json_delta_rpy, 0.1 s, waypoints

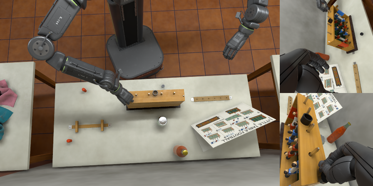R 489 -227 864, 0 1 -100, 87 49 1, 0, tips 26 49 96, 18 44 104, 8 48 106, -10 41 102, -23 43 92. L 502 322 990, 33 9 -94, -26 97 0, 50, tips 13 -8 105, 18 -71 105, 3 -71 105, -11 -71 102, -23 -73 92. Base. Camera 707 -249 1946, -20 8 -98, 40 92 0

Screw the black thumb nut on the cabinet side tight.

{"right": {"position": {"x": -2.5, "y": -2.2, "z": 8.2}, "rotation": {"roll": -0.3, "pitch": 0.1, "yaw": -0.5}, "thumb": {"thumb_x": -6.3, "thumb_y": 6.2, "thumb_z": -6.8}, "index": {"index_x": -3.2, "index_y": -8.9, "index_z": -3.1}, "middle": {"middle_x": -4.0, "middle_y": -7.9, "middle_z": -5.0}, "ring": {"ring_x": -1.0, "ring_y": 6.0, "ring_z": 1.0}, "little": {"little_x": -1.0, "little_y": 5.0, "little_z": 0.0}}, "left": {"position": {"x": -0.6, "y": -0.7, "z": 0.6}, "rotation": {"roll": 0.2, "pitch": 0.1, "yaw": -0.2}, "grip": 0.63, "thumb": {"thumb_x": -0.2, "thumb_y": 0.5, "thumb_z": 0.2}, "index": {"index_x": -0.1, "index_y": -0.4, "index_z": 0.1}, "middle": {"middle_x": 0.8, "middle_y": 0.5, "middle_z": -0.2}, "little": {"little_x": 0.1, "little_y": 0.0, "little_z": 0.0}}, "base": {"forward": 0.0, "left": 0.2, "turn_left": 0.0}}
